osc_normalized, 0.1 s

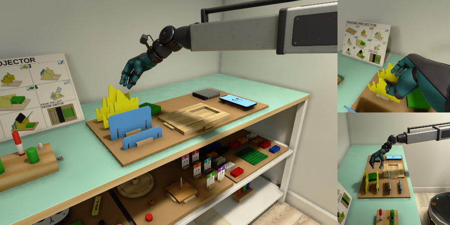R 895 -51 932, 24 52 -82, 93 -37 3, 34, tips 15 23 122, 21 72 123, 4 72 123, -12 72 120, -27 74 107. Base. Camera 351 541 1147, 48 -78 -39, -86 -51 -3

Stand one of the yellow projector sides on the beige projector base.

[0.003, 0.037, -0.045, 0.000, 0.000, 0.000, 0.32, -0.001, 0.019, 0.000, 0.000, -0.008, -0.001, 0.000, -0.013, 0.000, 0.000, -0.019, 0.000, 0.000, -0.035, -0.004, 0.000, 0.000, 0.000]
